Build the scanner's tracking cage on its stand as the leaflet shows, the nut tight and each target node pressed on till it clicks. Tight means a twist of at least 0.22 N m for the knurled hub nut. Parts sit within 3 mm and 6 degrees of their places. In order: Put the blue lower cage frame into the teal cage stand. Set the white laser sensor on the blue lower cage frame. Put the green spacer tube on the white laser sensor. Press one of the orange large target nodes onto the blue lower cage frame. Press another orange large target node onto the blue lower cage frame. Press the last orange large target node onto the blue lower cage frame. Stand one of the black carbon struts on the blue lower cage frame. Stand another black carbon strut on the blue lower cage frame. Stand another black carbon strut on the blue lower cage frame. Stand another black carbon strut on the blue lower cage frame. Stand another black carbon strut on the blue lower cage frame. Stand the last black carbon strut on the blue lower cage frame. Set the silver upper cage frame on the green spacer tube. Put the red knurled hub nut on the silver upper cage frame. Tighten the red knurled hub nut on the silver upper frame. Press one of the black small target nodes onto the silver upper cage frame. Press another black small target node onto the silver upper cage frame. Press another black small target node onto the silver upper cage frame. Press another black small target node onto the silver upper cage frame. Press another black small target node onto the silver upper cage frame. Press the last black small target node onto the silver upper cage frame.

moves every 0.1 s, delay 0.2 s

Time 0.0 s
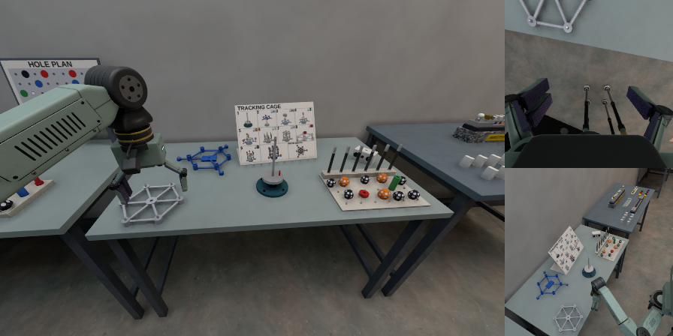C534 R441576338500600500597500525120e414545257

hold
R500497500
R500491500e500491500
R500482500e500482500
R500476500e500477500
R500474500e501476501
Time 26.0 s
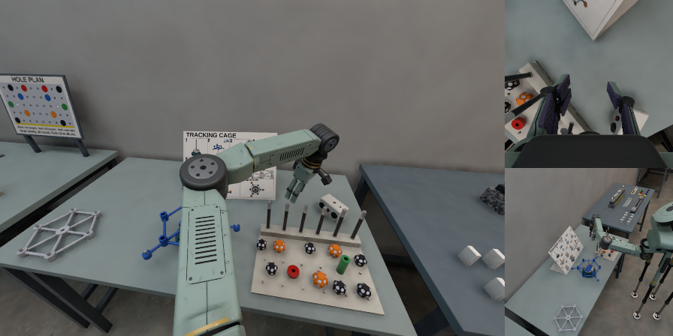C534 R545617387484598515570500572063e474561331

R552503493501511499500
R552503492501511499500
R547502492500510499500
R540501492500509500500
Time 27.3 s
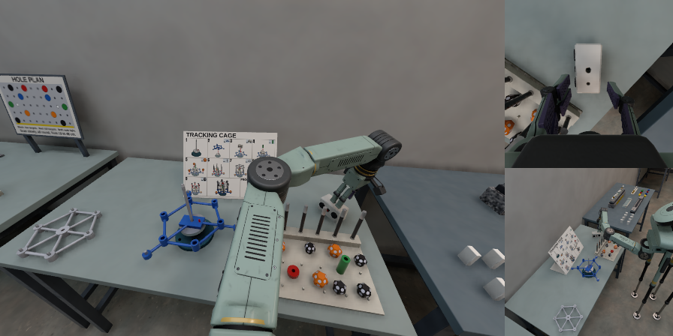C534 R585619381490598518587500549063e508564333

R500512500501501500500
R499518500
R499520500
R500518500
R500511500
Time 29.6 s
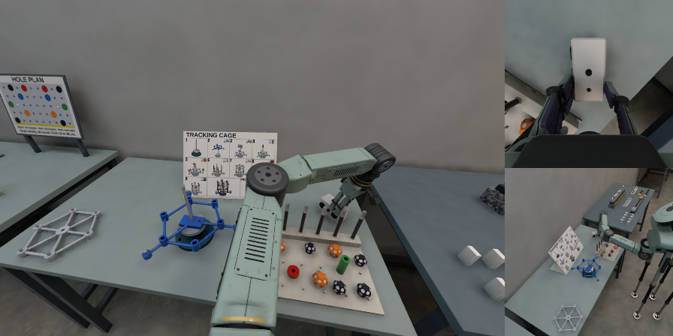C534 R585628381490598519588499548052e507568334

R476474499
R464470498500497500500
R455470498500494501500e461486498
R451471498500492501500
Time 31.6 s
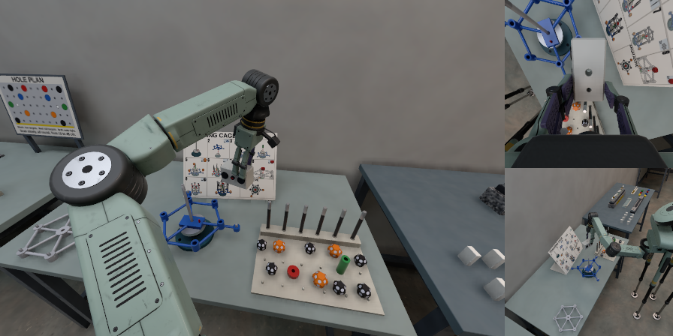C534 R490580376482598509544500590052e442544308

R451477486500490501500
R453478481500490501500e481496474
R458481477500490501500e482497473
R464487478500491501500
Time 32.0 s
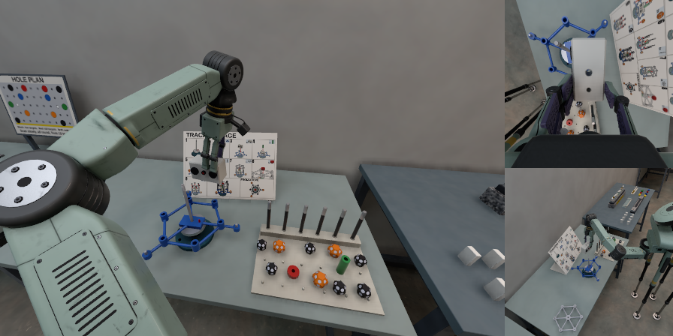C534 R469570370481598506529500596052e434541297

R473493481500493501500
R483500488500496501500
R492504494500497500500
R497503498
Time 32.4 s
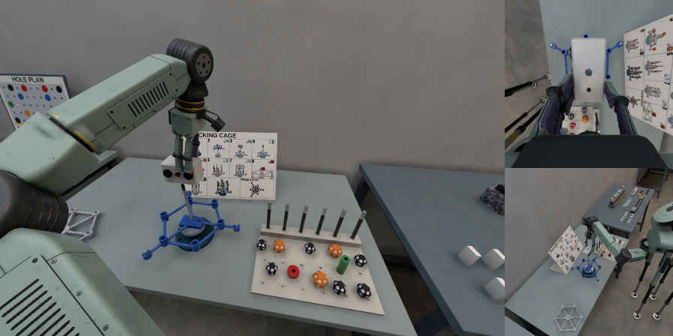C534 R455566361480598504517500598052e427540287

hold
R500499500500500501500
hold
hold
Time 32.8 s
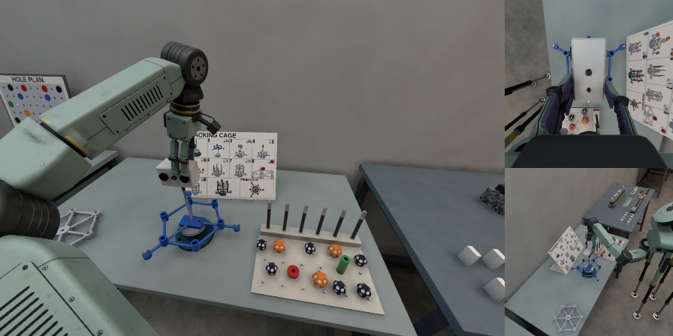C534 R453567361480598503516500599052e425541285

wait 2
R501501499
R501505499501501501500
R500507500
R500505500
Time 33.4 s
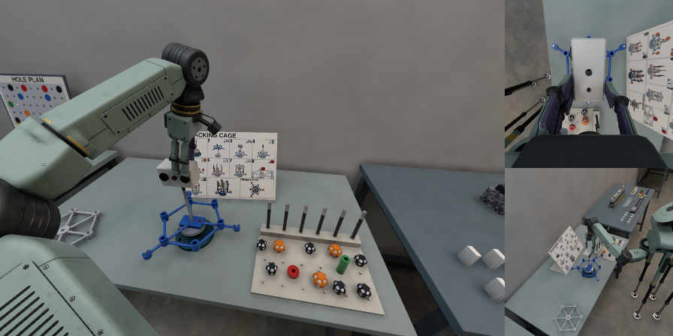C534 R454568361480598503516500599052e425541285

R500502500
hold
hold
hold
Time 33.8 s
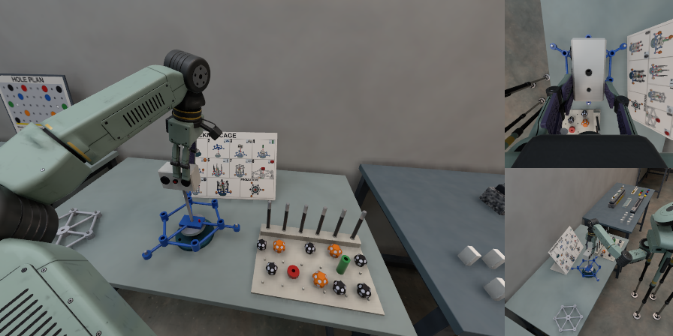C534 R454571360479598504516499599052e424542284

R500502500
R500506499
R500511499
R500516500
R500524500
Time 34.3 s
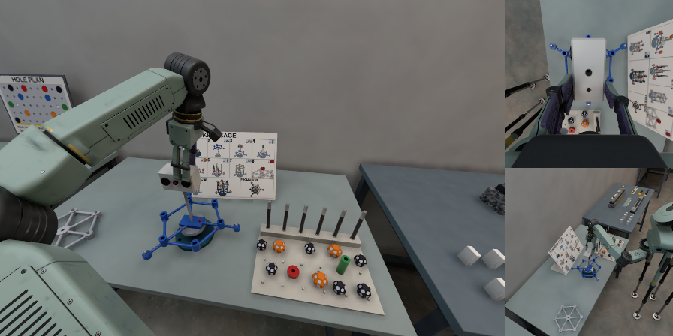C534 R454572360479598504516499599052e424543284

R500531499
R500536499
R500537500
R500538500e494514499
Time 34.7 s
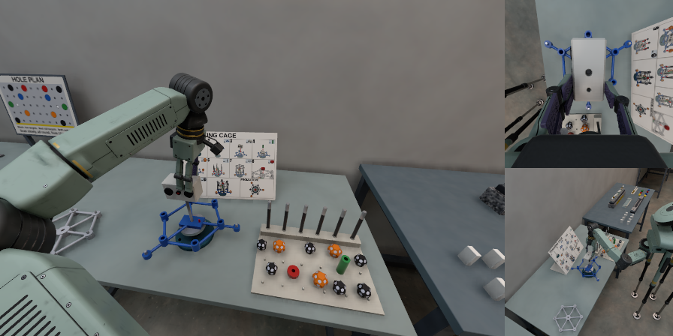C534 R453583360479598505516499599052e421548284

R500535500e497503496
R500529500e498500496
R500523499e498504498
R500517499e498506500
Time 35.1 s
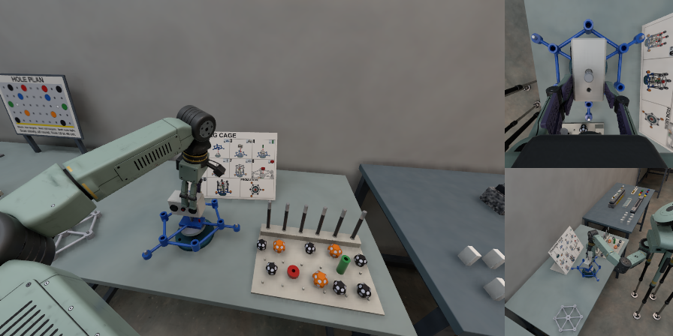C534 R454600360479598504516499599052e418553282

R500513500e498505500
R500508500
R500507500
hold
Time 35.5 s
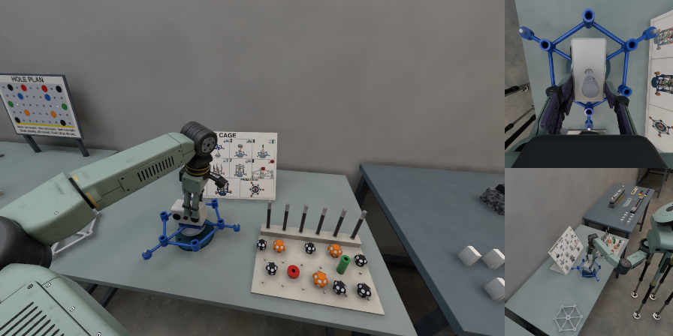C534 R453608360479598505516499599052e417556282

R500501500500500500500
hold
hold
R500499500
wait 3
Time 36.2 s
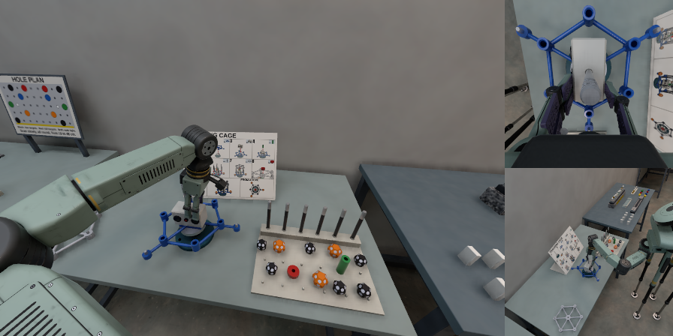C534 R453610360479598504516499599052e417556282

R500500500500500500511
hold
hold
hold
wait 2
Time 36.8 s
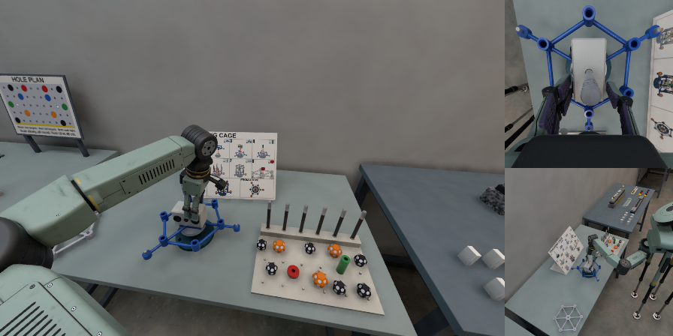C534 R453610360479598504516499599063e417556282

R501498500
R502493500
R506488498
R513485496
R523485493500500500475
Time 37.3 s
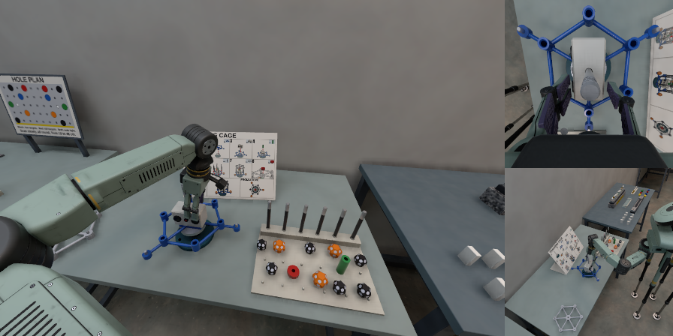C534 R454609360479598504516499599063e417556282

R536488490499500499500
R546494487499501498500
R550500486499501497500
R552503485499501497500
